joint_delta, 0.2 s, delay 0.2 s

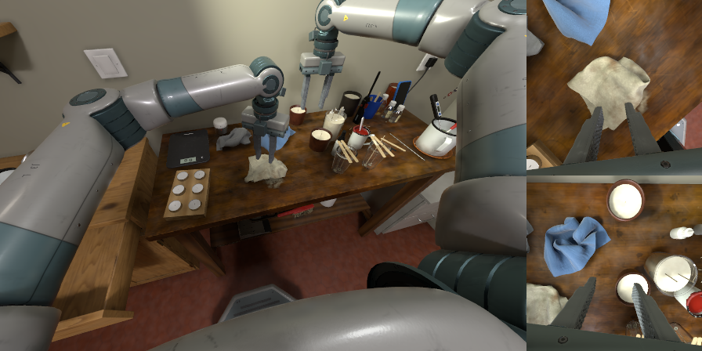R joints 113 42 -111 77 -73 88 -141, 697 -359 325, 0 0 -100, -14 -99 0, 60. L joints 90 -1 -85 87 90 -95 50, 552 -135 242, 0 0 -100, -61 -79 0, 36. Torso joints 705. Base. Head -14 50. Camera 131 -22 672, 61 -16 -77, -25 -97 0

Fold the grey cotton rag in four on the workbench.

L478516491546485507725500 B500500500 E500500
